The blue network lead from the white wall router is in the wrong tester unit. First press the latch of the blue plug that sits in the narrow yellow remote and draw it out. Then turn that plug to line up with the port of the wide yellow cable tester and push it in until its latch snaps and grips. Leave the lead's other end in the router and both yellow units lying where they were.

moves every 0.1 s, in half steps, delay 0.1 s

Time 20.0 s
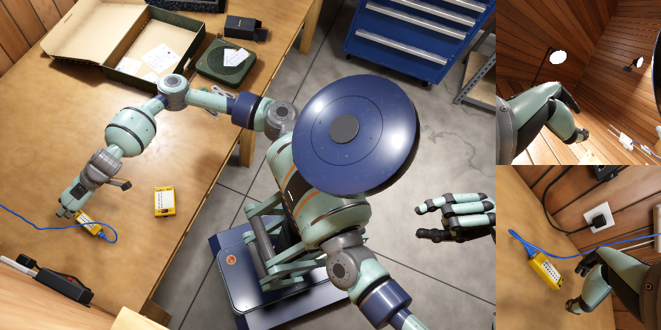C562 R387763349460589522443495418056t515511624i524582626m506583625r490541566e457732432 L576633295407536500533585459021t515478624i515428626m506456574r490460566e627700234

R504544474
R508544475500498500500
R516538478
R521532485
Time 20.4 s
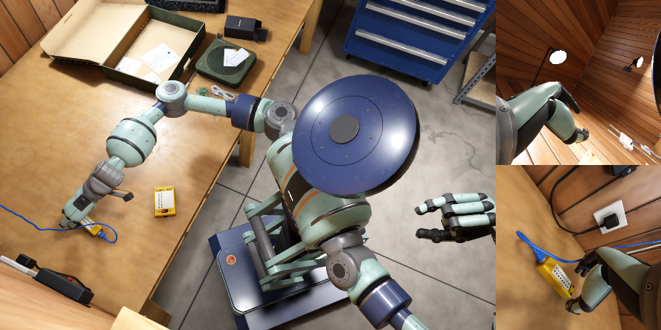C562 R387772344460589522443495418056t515511624i524582626m506583625r490541566e456736429 L576633295407536500533585459021t515478624i515428626m506456574r490460566e627700234

R520526489t500504500i500497500m500497500
R516522490t500505500i500495500m500495500
R511518494t500505500i500495500m500495500
R509512497t500504500i500495500m500495500
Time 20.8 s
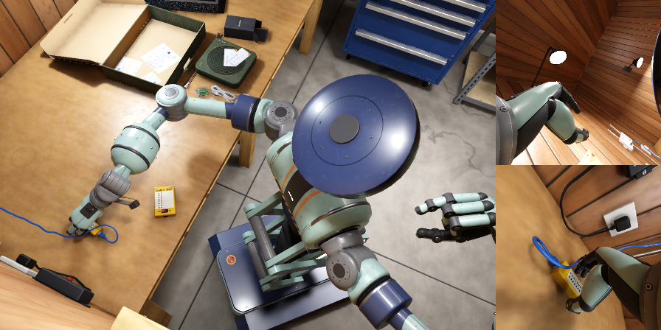C562 R390778341459589522444495418051t515514624i524580626m506580625r490541566e456739427 L576633295407536500533585459021t515478624i515428626m506456574r490460566e627700234

R504506501t500504500i500495500m500495500
Rt500504500i500495500m500495500
Rt500504500i500495500m500495500
Rt500504500i500494500m500495500
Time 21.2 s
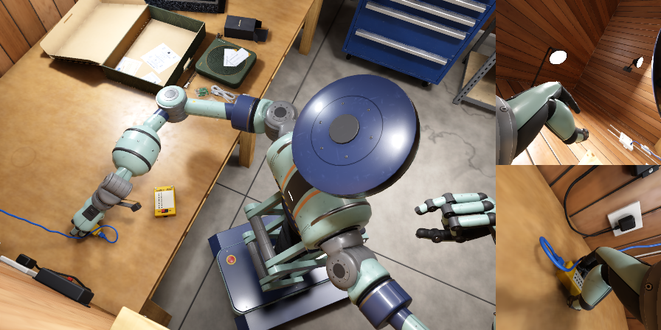C562 R391780340459589522444495418040t515518624i523574626m506574625r490541566e456740427 L576633295407536500533585459021t515478624i515428626m506456574r490460566e627700234

Rt500504500i500494500m500495500
Rt500504500i500494500m500495500
Rt499504500i500494500m500495500
Rt499500500i500499500m500495500
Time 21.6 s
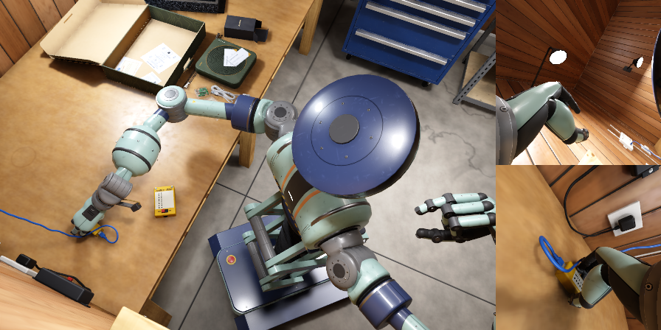C562 R391780340459589522444495418031t516522624i523568626m506568625r490541566e456740427 L576633295407536500533585459021t515478624i515428626m506456574r490460566e627700234

Rt500506499i500495499m500497499
Rt501519495i499490497m499491496r500500498
Rt503530491i498485495m499487494r500500497
Rt503532490i498484495m499486494r500500497
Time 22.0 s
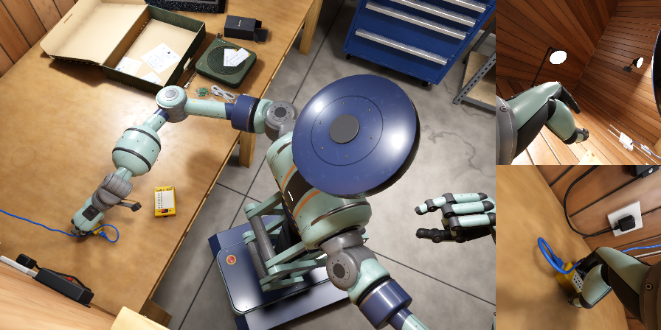C562 R391780340459589522444495418028t515522625i524566626m506565626r490541566e456740427 L576633295407536500533585459021t515478624i515428626m506456574r490460566e627700234

Rr500500497
R504494501t503531489r500500497
R504488501t503532489i498483495m500485494r500500497
R504478501r500500497
